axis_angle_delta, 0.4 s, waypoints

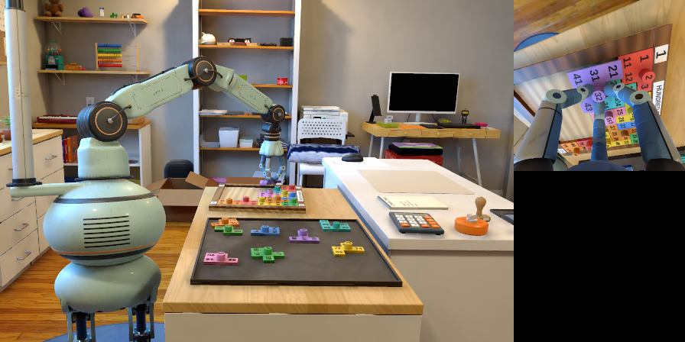R 190 -618 784, 0 1 -100, -91 -42 0, 16, tips 0 -17 146, 13 8 146, -14 8 146. Base. Camera -1521 -6 1197, 93 -30 -21, -30 -95 2

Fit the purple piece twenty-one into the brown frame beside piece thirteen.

position: -0.3 0.3 -0.3; rotation: 0.16 -0.97 0.20 5.1; gripper: 0.2; thumb: 0.0 0.6 -0.3; index: -0.7 -0.6 -0.4; middle: 0.6 -0.3 -0.3
